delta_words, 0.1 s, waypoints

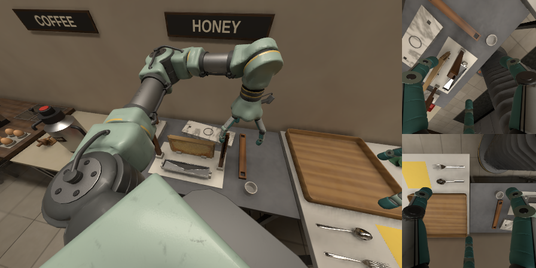R 434 278 103, 0 100 0, -75 0 66, 142, tips 0 -82 147, 71 41 147, -71 41 147. L 137 352 331, 0 100 0, 82 0 -57, 126, tips 0 71 147, 61 -35 147, -61 -35 147. Base. Head 41 47. Camera 676, 0 73 68, 100 0 0

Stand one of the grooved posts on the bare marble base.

R away 1 tipaway 0 L left 30 away 30 ccw 19 close 22t500493500i488507500m512507500 B500500500 E499500
